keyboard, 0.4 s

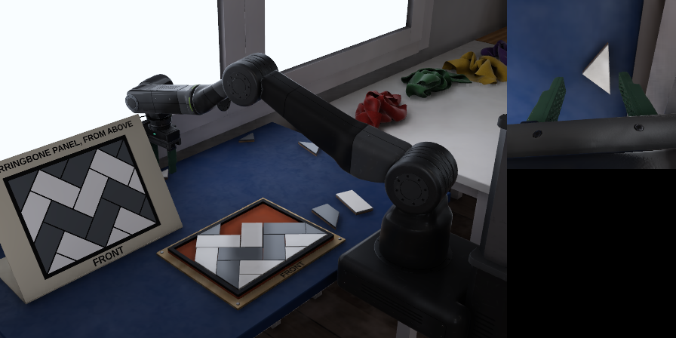R -266 860 1631, 0 100 0, -75 0 66, 61. Base. Camera 903, -1 47 88, 100 1 0

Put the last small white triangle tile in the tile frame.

> a1 f18 s2 q1
